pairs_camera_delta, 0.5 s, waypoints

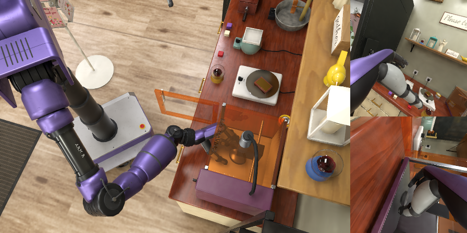R 288 176 1549, 73 65 22, 60 -76 25, 68, tips 26 17 218, 27 147 220, 11 76 130, -17 70 115, -38 68 104. L 54 -667 1590, 58 82 0, -80 57 19, 168, tips 26 18 216, 37 -182 218, 7 -183 219, -22 -184 213, -49 -181 180. Camera 2464, -8 -38 -92

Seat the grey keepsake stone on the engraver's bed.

R: position x=-158 y=-46 z=+2 rotation rx=-0.3 ry=+0.2 rz=+0.3 grip=-1 thumb thumb_x=+0 thumb_y=+0 thumb_z=+0 index index_x=+0 index_y=+0 index_z=+0 middle middle_x=+0 middle_y=+0 middle_z=+0 ring ring_x=+0 ring_y=+0 ring_z=+0 little little_x=+0 little_y=+0 little_z=+0 | L: position x=+0 y=+0 z=+0 rotation rx=+0.0 ry=+0.0 rz=-0.1
